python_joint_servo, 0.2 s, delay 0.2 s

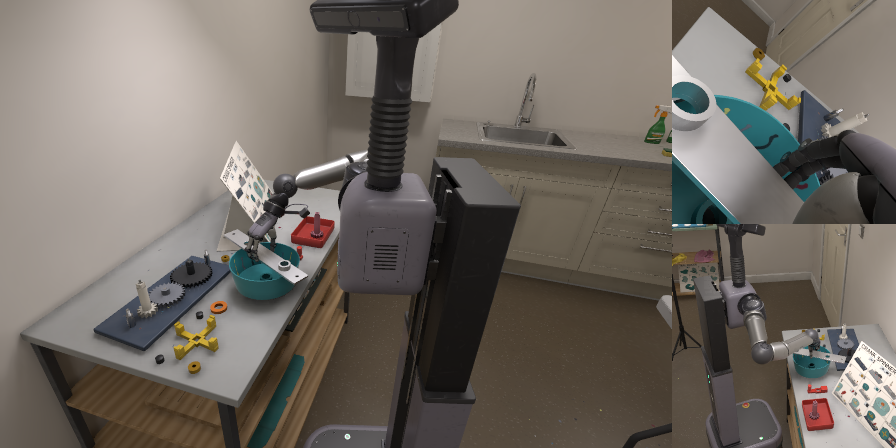R joints 99 109 66 132 -85 -47 -31, 336 -259 112, 0 0 -100, 68 73 0, 45, tips 12 10 105, 20 68 106, 5 68 105, -8 34 49. Torso joints 794. Base. Camera 136 623 688, 0 -88 -47, -100 -1 3
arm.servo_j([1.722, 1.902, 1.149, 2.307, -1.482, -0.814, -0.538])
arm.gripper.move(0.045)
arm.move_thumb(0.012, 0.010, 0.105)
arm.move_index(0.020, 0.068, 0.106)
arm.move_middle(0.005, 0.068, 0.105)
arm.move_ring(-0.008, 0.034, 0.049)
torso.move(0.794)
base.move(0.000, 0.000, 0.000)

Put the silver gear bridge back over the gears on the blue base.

arm.servo_j([1.782, 1.758, 1.276, 2.326, -1.684, -0.888, 0.037])
arm.gripper.move(0.030)
arm.move_thumb(0.013, 0.028, 0.102)
arm.move_index(0.019, 0.058, 0.104)
arm.move_middle(0.005, 0.060, 0.103)
arm.move_ring(-0.008, 0.034, 0.048)
